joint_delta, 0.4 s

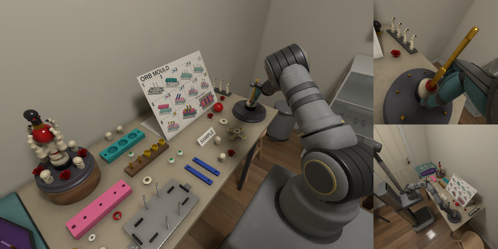R joints 33 59 -37 80 93 27 -46, 418 -485 877, 32 10 -94, 33 -94 1, 39, tips 12 4 104, 13 73 105, 5 36 62. Torso joints 579. Base. Camera 141 362 1400, 50 -59 -64, -76 -65 0

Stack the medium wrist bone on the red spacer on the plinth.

R508396485623513537397498t500501500i500500500m500500500 B500500500
